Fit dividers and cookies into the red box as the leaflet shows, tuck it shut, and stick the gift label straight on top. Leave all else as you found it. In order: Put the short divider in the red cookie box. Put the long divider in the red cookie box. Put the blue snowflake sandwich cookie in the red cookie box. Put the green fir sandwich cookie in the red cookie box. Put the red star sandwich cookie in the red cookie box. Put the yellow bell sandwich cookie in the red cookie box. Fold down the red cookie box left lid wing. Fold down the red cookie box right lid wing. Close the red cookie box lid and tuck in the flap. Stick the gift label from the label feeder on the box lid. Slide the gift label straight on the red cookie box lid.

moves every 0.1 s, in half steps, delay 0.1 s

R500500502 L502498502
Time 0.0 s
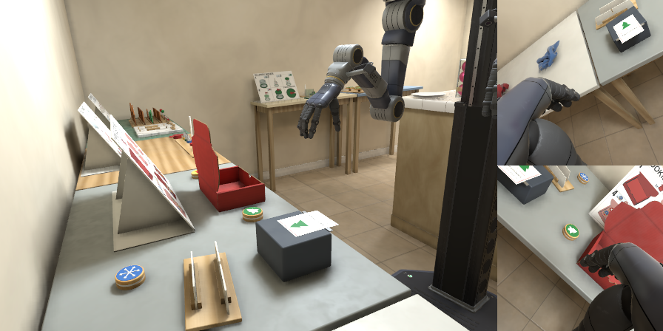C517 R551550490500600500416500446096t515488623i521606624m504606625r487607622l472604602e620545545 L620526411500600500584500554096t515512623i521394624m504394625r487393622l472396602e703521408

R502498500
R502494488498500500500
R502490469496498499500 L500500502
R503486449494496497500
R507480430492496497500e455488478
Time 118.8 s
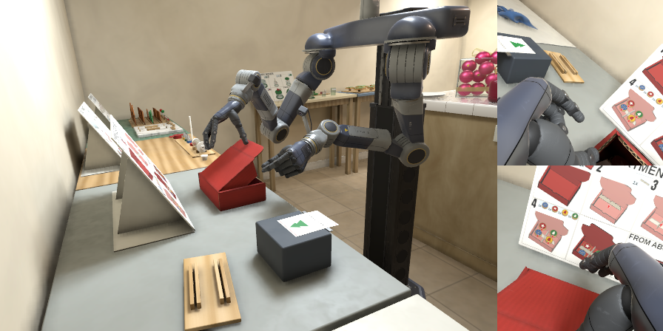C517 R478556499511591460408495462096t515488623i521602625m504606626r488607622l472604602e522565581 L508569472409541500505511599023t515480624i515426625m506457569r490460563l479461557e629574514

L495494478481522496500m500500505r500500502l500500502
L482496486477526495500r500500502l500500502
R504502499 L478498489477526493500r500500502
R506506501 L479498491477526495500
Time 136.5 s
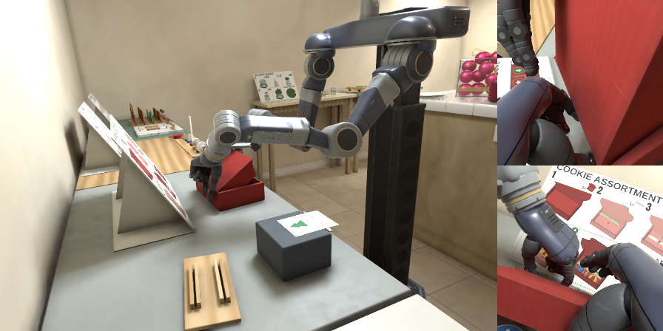C517 R474574496480582446419455462096t514489622i521604625m504606626r487607622l472604602e550579589 L462587474476597490539500408024t515481624i515426625m507457574r490460566l478461559e555551463

R526496513506500485500t499503501
R539492517506500487500
R547486520505500491500t500502501
R547478522t503501501
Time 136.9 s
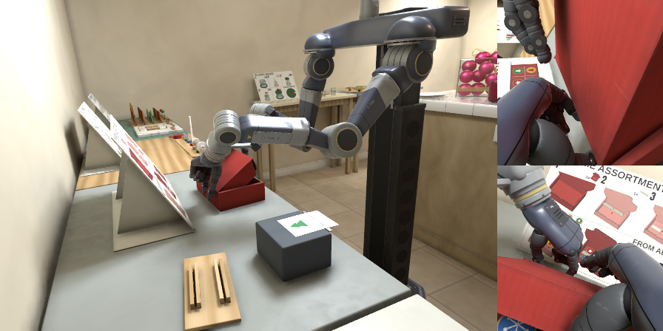C517 R480573499488585449416464460096t513491622i521604625m504606626r487607622l472604602e550579589 L462587474476597491538500408024t515481624i515426625m507457574r490460566l478461559e556551463

R539474519501500494500t500500501
R524476511506500485500t500497500
R510476503511500478500t499497500
R500476500514500472500
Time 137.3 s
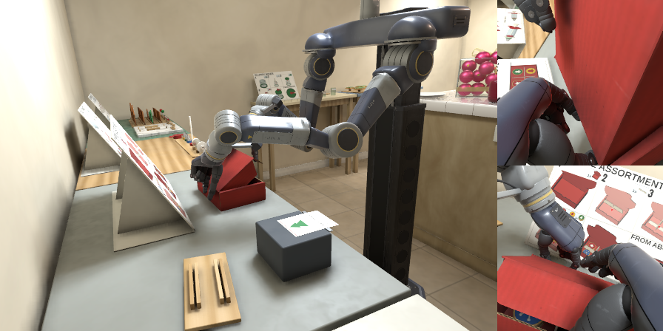C517 R488567503496588453412475459096t514490623i521604625m504606626r487607622l472604602e547578588 L463587474476597491538500408024t515481624i516425625m507457574r490460566l478461559e556551463

R494474499514500472500t501498500
R489468495511498478500e411460484 Li499500500
R489464493506498485500e427462485
R491468495503500492500
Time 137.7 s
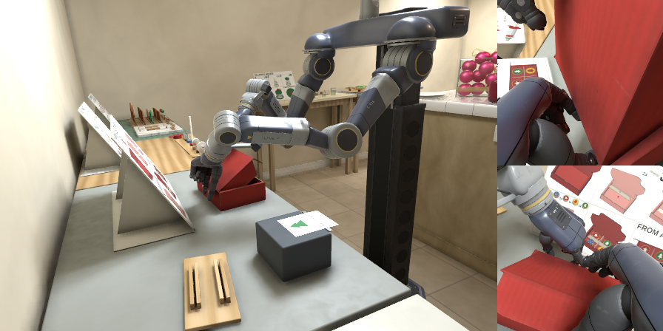C517 R486562502511591460410492457096t515488623i521604625m504606626r487607622l472604602e532572586 L462587474476597491538500408025t515481624i515425625m507457574r490460566l478461559e556551463

R494476497 Li500501500
R498488498
hold
hold
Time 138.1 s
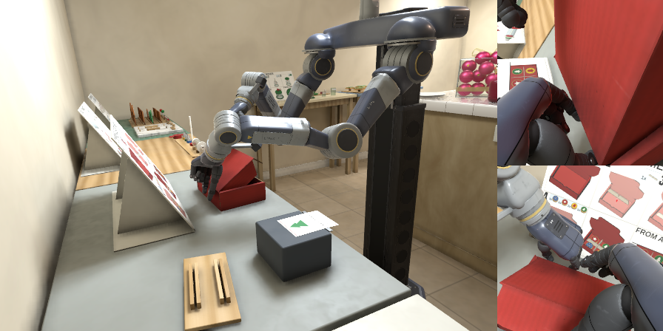C517 R485558501513591461410495457096t515488623i521604625m504606626r487607622l472604602e525568584 L463587474476597490538500408024t515481624i515426625m507457574r490460566l478461559e556552463

hold
Rt500503501i500499500m500499500r500499500
R500502500t500511502i500491501m500491500r500491500l500494504
R498506500t500513501i500489500m500488499r500488500l500492505
R498514500t500512500m500489499r500488500
R498520500500498502500t500509499i501492499m500488500r500488500l500493503
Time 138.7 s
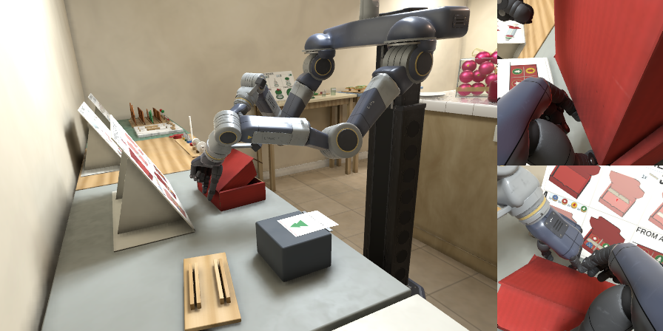C517 R484560501513591461410495457078t515501625i521593625m504595625r487595622l472596606e526569584 L463587474476597490538500408024t515481624i515426625m507457574r490460566l478461559e556551463

R496524501t500502500i500498500m500498500r500493500l500493503
R496524501t500516500i500490500m500493500r500493500l500493502
R496522501t500505500i500495500m500495500
R496518499498498502500t501514499i500493500m500496500l500498500
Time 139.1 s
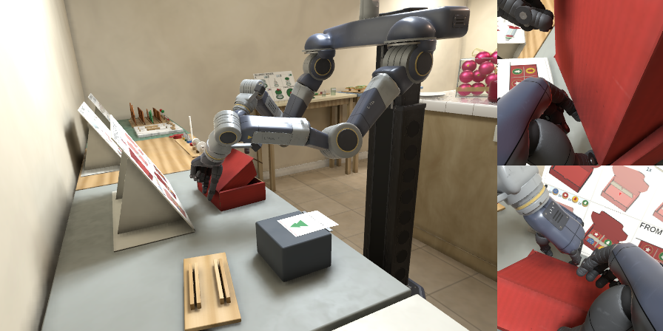C517 R483565501513591461410494456059t515511625i521584625m504587625r487586622l473587610e530571585 L463587474476597490538500408024t515481624i515426625m507457574r490460566l478461559e556551463

R496516499t500508499i500498500r500498500l500498500
R496514499499500504500t499498500i500501500m500499500r501500500l500500499
R496514499497502506500t499495500l500501500
R498512498497502506500t499494500r500501500
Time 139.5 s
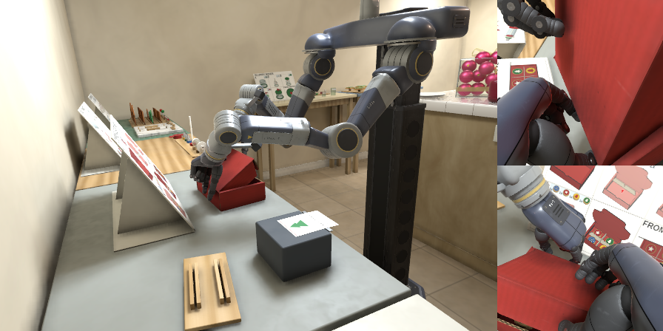C517 R482568501511591460411491456060t516509624i521584625m504585625r488585622l473586609e533572586 L463587474476597490538500408024t515481624i515426625m507457574r490460566l478461559e556551463

R500510498495500509500t499498500 Li500499500
R500508500495500511500t499500500
R502506500493500511500
R502504500494500513500t498504500
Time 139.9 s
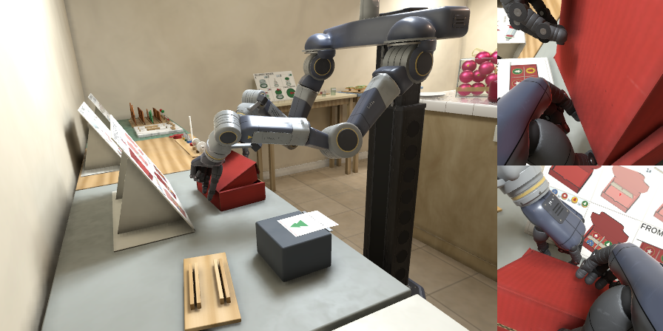C517 R481570500505590457411485457065t516504624i521584625m504585625r487585622l472587609e536574587 L463587474476597490538500408024t515481624i515426625m507457574r490460566l478461559e556551463

R502508502494500513500t498506501 Li501500500
R502512502494500513500t499507501
R502516502494500513500t499508501
R504520501494500513500t499509500
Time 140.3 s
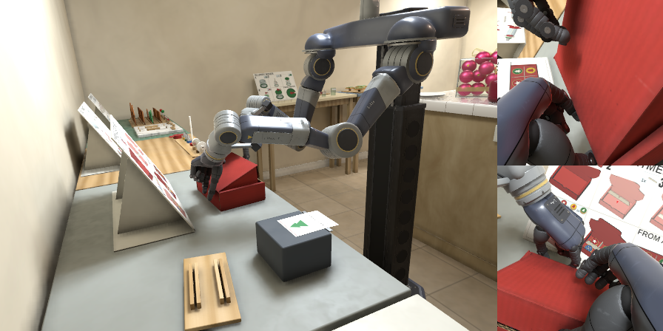C517 R481573501497588453413474457065t515505625i521584625m504585625r487585622l472587609e546578589 L462587474476597490538500408024t515481624i515426625m507457574r490460566l478461559e555551463

R504522501495500511500t499509500
R504520501497500508500t499510500
R502518502498500502500
R504514503503500494500t499509500
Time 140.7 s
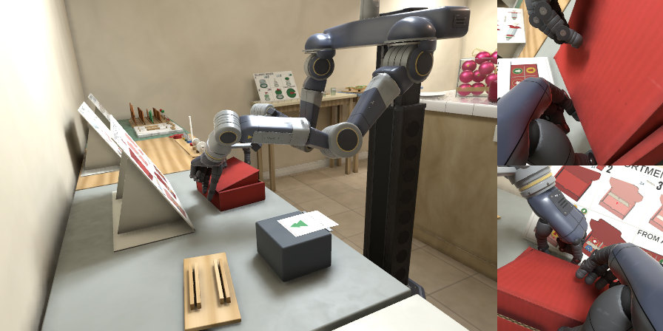C517 R482576501492587451415469458062t515508625i521584625m504585625r487585622l472587609e553579590 L462587474476597490538500408024t515481624i515426625m507457574r490460566l478461559e555551463

R507512505506502485500
R511512505510502481500t498507499
R515512504513500476500r499496500
R519512504512500472500m500498500
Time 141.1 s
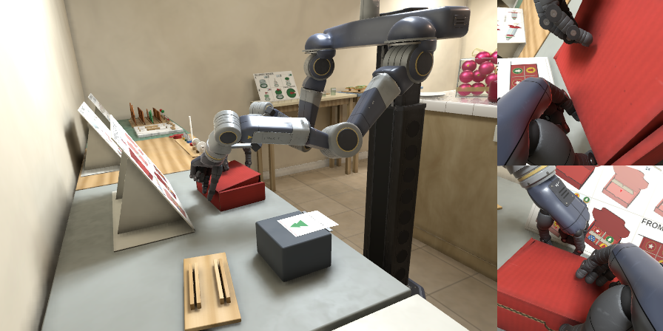C517 R484578502502590457412482457058t513512624i521584625m504586625r488591621l472587610e548578589 L462587474476597491538500408024t515481624i515426625m507457574r490460566l478461559e555551463

R518512500511500474500t501504500r499491500
R518510496509500479500t501498500r499492500
R515506494508500485500t501494500r499493501
R511510494505500489500t501494500r499493501 Li499500500
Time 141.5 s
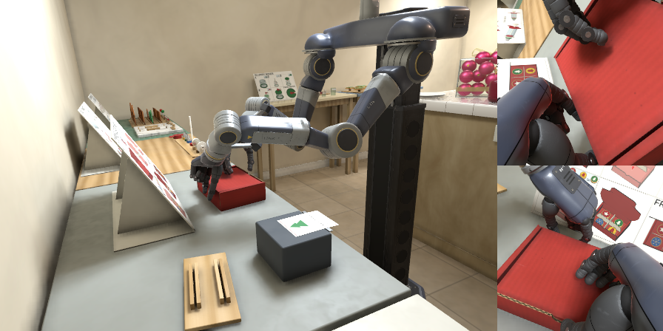C517 R487579502514591462410495456055t514515624i521584625m504584625r488587621l472587610e542577588 L463587474476597490538500408024t515481624i516426625m507457574r490460566l478461559e556551463

R510512497503498492500r499492501
hold
Rr500491501
hold
R512512496t500505500i500496500m500496500l500497500 L502496500
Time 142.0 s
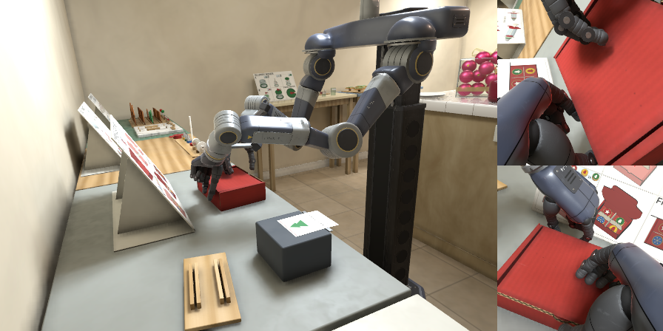C517 R487578502514592463410497456059t515510624i521584625m504584625r488587621l472587610e540576587 L463587474476597490538500408024t515481624i515426625m507457574r490460566l478461559e556551463

R512506496t500513500i500488500m500488500r500487500l500489500 L502492498
R510498497i500488500m500488500 L503482494
R506486499501496494500t500511500i500488500m500488500r500488500l500491499e476490501 L505460493
R500472502500494498500t500502500i500498500m500499500r500492500l500494500e468484502 L507440495498502500500
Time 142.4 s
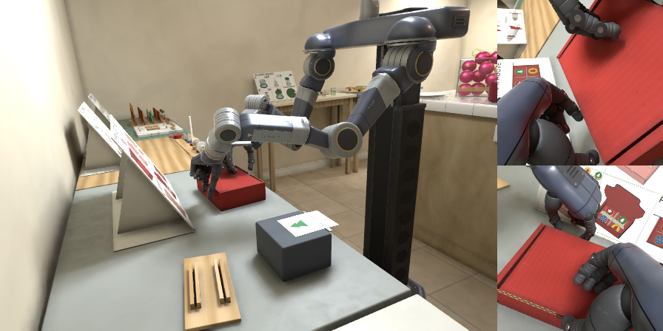C517 R488578501517592464411499455037t515521624i521573625m504573625r488576622l472577610e539576587 L463584473476597490538500408024t515481624i515426625m507457574r490460566l478461559e555551463

R493468505501486504500t501513498i500493499m500497499r500494500l500494500e466482502 L516430496494506503500
R487474508503476506500t500500501i500497500m500497500r500497500l500497500e466482502 L527434494491512505500
R481478509505468507500t500499500i500499500m500499500r500498500l500498500 L541448489487518508500e513498476
R481480507505466509500t501509498i500494499m500496500 L550462485481524509500
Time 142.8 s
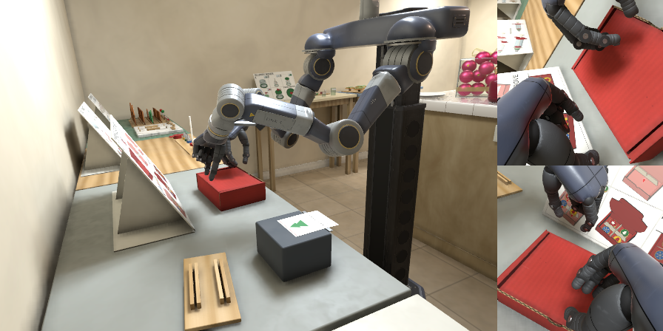C517 R485572503519593469420497441027t515526624i521567625m504568625r488569622l472571609e531571588 L468569471471595486530495405024t515481624i515426625m507457574r490460566l478461559e556549458

R479482507504466512500t500500499i500501500m500501500 L554468485479526509500
R479484509504464512500t501509498i500496499m500498499 L555470487479528511500
R479482511503464510500t499494502i500503501m500500501 L554470485479528511500
R481482509503466510500 L554470485481528509500
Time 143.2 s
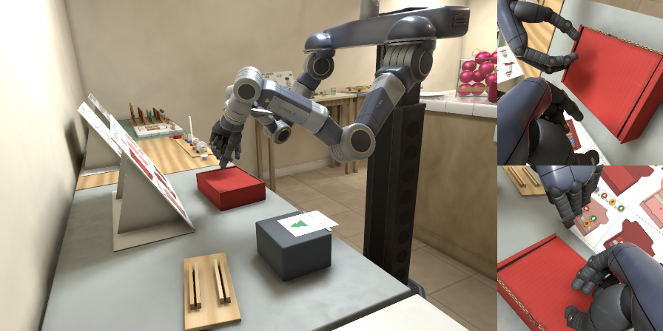C517 R481569504519595476436494423020t516532623i521565625m504568625r488568622l472570609e525567589 L478563468461590479514483402024t515481624i515426625m507457574r490460566l478461559e561551455

R481484509506466511500m500500501 L552472485481526509500
R479484509506466511500t500498500 L549474487481524509500
R479482509504466512500 L537480491487518506500
R481482509503464510500 L523488493492510503500
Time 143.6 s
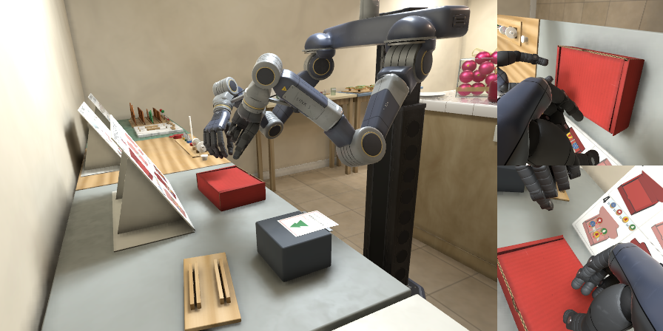C517 R476565506516597485459492409026t515526625i521567626m504567626r488568622l472570609e517561589 L488556465450583475497470405024t515481624i515426625m507457574r490460566l478461559e565553451

R481484509505464509500 L510494497496506501500
R479484509506466511500 L504498499
R481484509504466512500 L502500502500500500500
R483484508503464510500 L502500502
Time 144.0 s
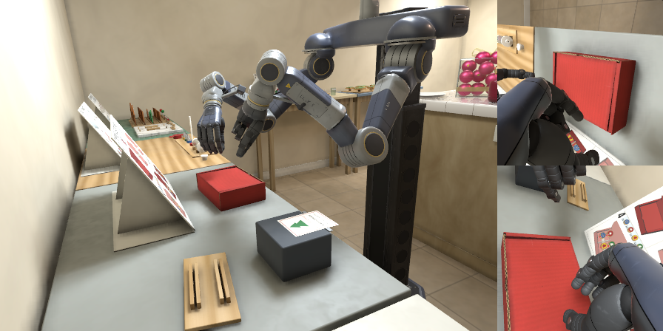C517 R470562509511599493489494401026t515526624i521567626m504567626r488568622l472570609e509552588 L490555464449582475494467406024t515481624i515426625m507457574r490460566l478461559e567553450

R483482510503466510500
R481482511506466511500
R481484509506466511500
R483486508503470510500
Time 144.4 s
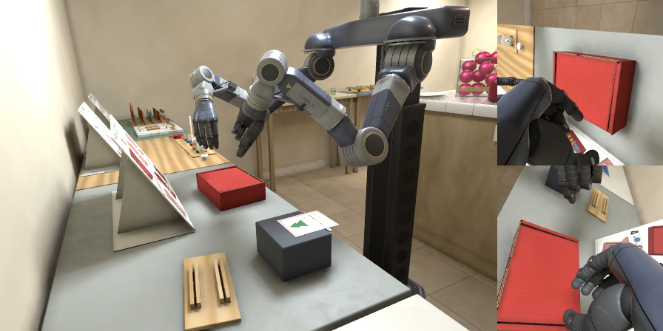C517 R466558511504600498516498401026t515526624i521567626m504567626r488568622l472570609e503544585 L490555464449582475494467406024t515481624i515426625m507457574r490460566l478461559e567553450

R489488506503478508500
R495492505503486504500
R498496502500492502500
hold
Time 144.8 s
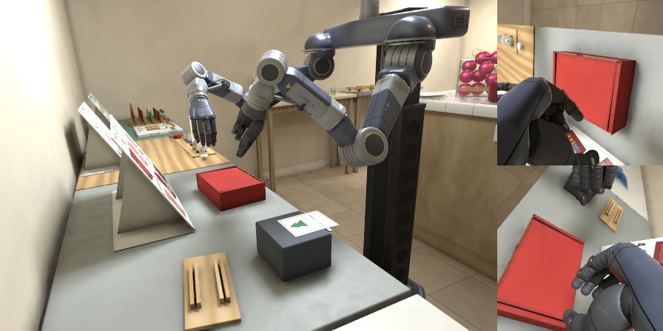C517 R463557512501600500528500404026t515526624i521567626m504567626r488568622l472570609e501540584 L490555464449582475494467406024t515481624i515426625m507457574r490460566l478461559e567553450

hold
hold
Le507488477
L502498500e515476458
Le518470453
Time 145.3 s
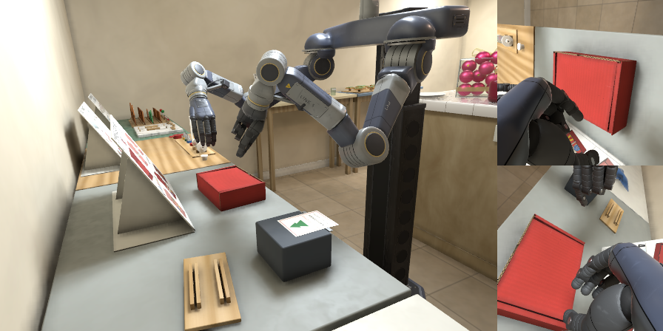C517 R463557512500600500528499404026t515526624i521567626m504567626r488568622l472570609e501540584 L490555464449582475494467406024t515481624i515426625m507457574r490460566l478461559e567553448

Le518466453
Le518462453
L502498502e518458455
Le517456459
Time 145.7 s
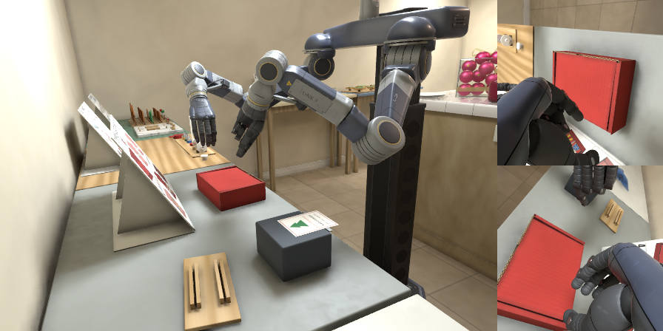C517 R463557512500600500528500404026t515526624i521567626m504567626r488568622l472570609e501540584 L490555464449582474494467406024t515481624i515426625m507457574r490460566l478461559e572545438

Le516458466
hold
hold
hold
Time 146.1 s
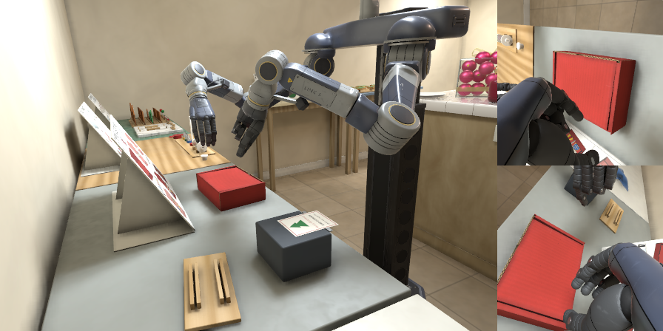C517 R463556512500600500528500404026t515526624i521567626m504567626r488568622l472570609e501540584 L490555464449582474494467406024t515481624i515426625m507457574r490460566l478461559e575537431

hold
B499505500
B496518499
B492533498
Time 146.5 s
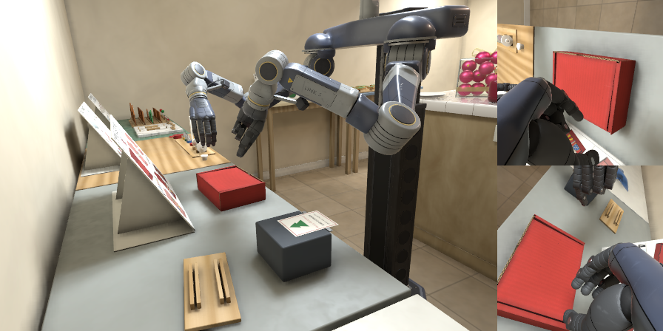C517 R464557511501600499528499404026t515526624i521567626m504567626r488568622l472570609e501540583 L490555463449582475494467406024t515481624i515426625m507457574r490460566l478461559e575538430

B489545498
B487551498
R506498497 B487552498
B489547498
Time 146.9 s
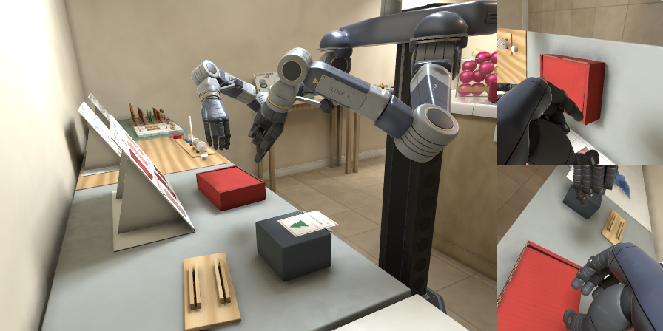C517 R477556494500600500528500404026t515526624i521567626m504567626r488568622l472570609e513540569 L503555446448582475494468406024t515481624i515426625m507457574r490460566l478461559e586538416

B491537498
B495522499
B498508500
hold
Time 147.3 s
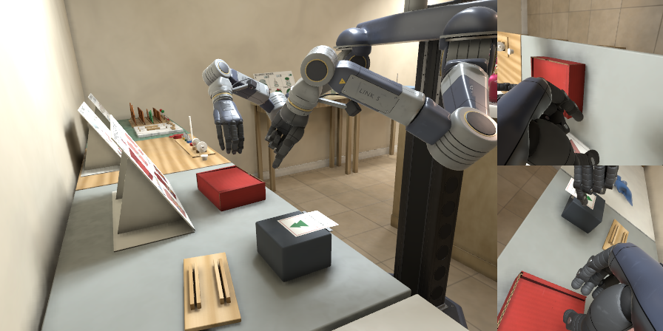C517 R485556483500600500527500404026t515526624i521567626m504567626r488568622l472570609e523540556 L511555435448582476493468406024t515481624i515426625m507457574r490460566l478461559e595538403

hold
hold
hold
hold
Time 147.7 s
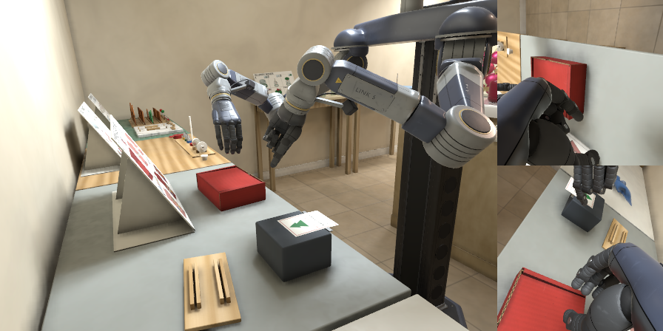C517 R484557485501600499527499404026t515526624i521567626m504567626r488568622l472570609e523540556 L510555436448582475493467406024t515481624i515426625m507457574r490460566l478461559e595538402

hold
hold
hold
hold
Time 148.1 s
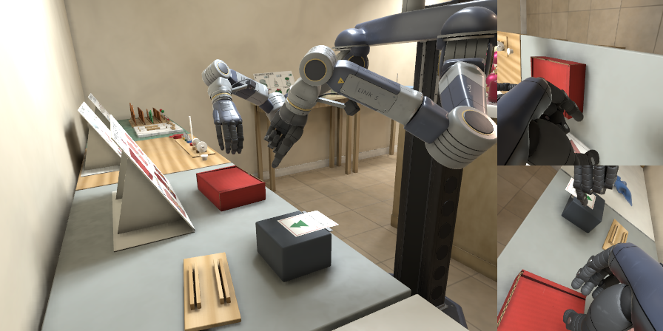C517 R485557484500600500527500404026t515526624i521567626m504567626r488568622l472570609e523540556 L511555436448582475493467406024t515481624i515426625m507457574r490460566l478461559e595538402

hold
Lt500505501i501494501m499500506
Lt500515502i503484502m499495525
Lt500525500i507474500m498470545
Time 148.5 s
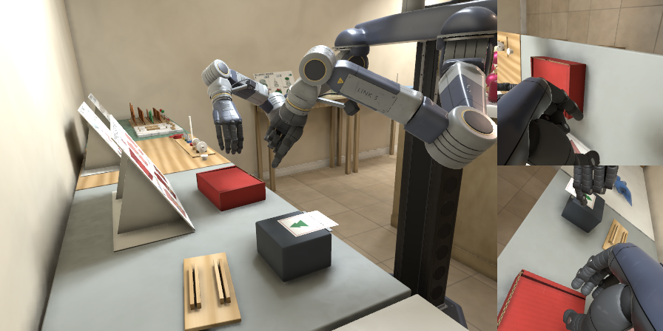C517 R485557484500600500527500404026t515526624i521567626m504567626r488568622l472570609e523540556 L511555436448582475493467406029t515483625i515422626m506457578r490460566l478461559e595538402

Lt500525497i507479498m497448542
Lt500517497i506485497m498449526
Lm503464506
Lm503482500
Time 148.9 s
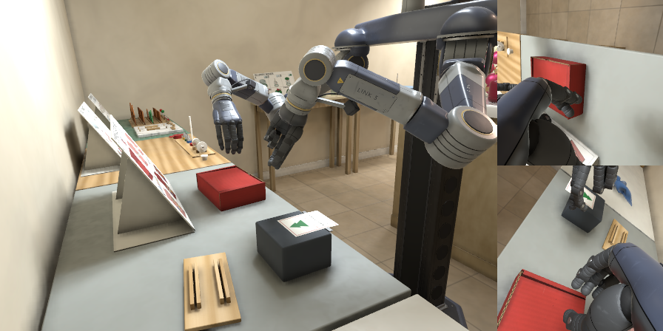C517 R485557484500600500527500404026t515526624i521567626m504567626r488568622l472570609e523540556 L510555436448582475493467406094t515511623i523398625m503406626r490460566l478461559e595538402

hold
hold
L508502499496504501500t500495501i500506501m501506500
L513506494492508503500t500489501i500512501m500512500
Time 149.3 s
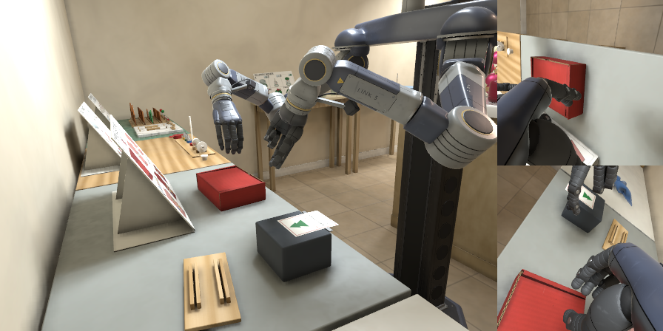C517 R485557484500600500527500404026t515526624i521567626m504567626r488568622l472570609e523540556 L511555436448582475492466406096t515511623i524396625m506395626r490460566l478461559e596538402

L523512489486512504500t500485501i500513501m500511500
L530516484480518505500t500487500i500511500m500511500
L534518481477522507500t500488500i500511500m500512500
L536520481477524507500t500487500i500511500m500512500
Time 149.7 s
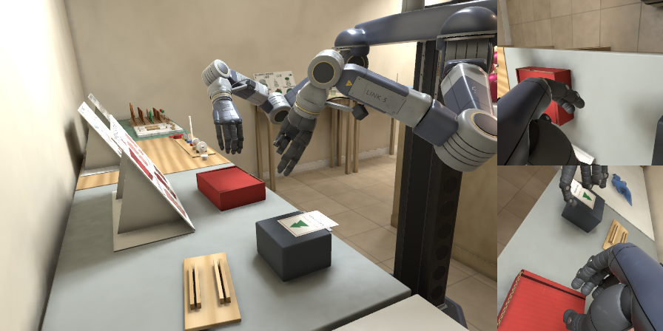C517 R485557484500600500527500404026t515526624i521567626m504567626r488568622l472570609e523540556 L515558433443577472484456412071t515496624i523410626m506408626r490460566l478461559e599539401

L538520481476524505500t500486500i500511500m500512500
L538520479474524505500t500489500i500511500m500512500
L538522479475524507500t500491500i500511500m500512500
L538522479477522507500t501498499i500503499m500502499
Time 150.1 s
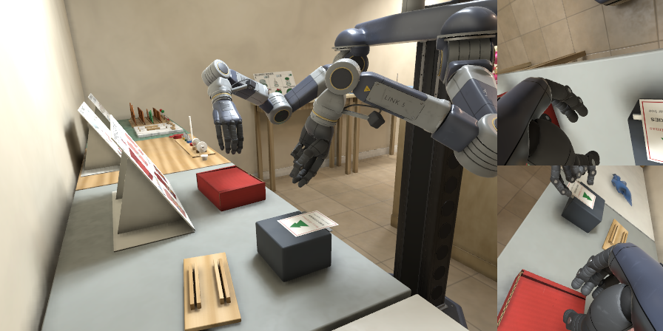C517 R485557484500600500527500404026t515526624i521567626m504567626r488568622l472570609e523540556 L523563428433568470471439426041t515481624i523424626m506424626r490460566l478461559e608542399

L538520479476522505500t501486497i499508498m500507498r500500498l501500498
L538522479474524505500t500498500i500502500m500503500r500501500l501500500
L538522479475524507500t501491499i500507500m500507499r500500499l500500499
L538520479475524507500t500504502i501499501m500500501r500500501l500500501e556504495
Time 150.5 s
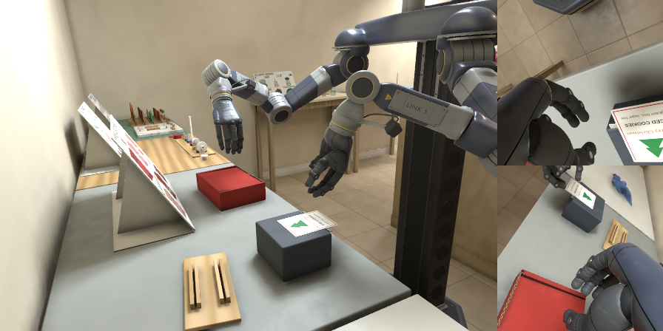C517 R485557484500600500527500404026t515526624i521567626m504567626r488568622l472570609e523540556 L531568422423557471463424447026t515473623i523432625m506431625r490460565l479461559e622545397

L538520479474524505500t500493499i500503499m500504499r500499500e556500497
L537520477476522505500t499504501i500498500m500498501r500500501e559502502
L536522479476522505500
L536522479475524507500
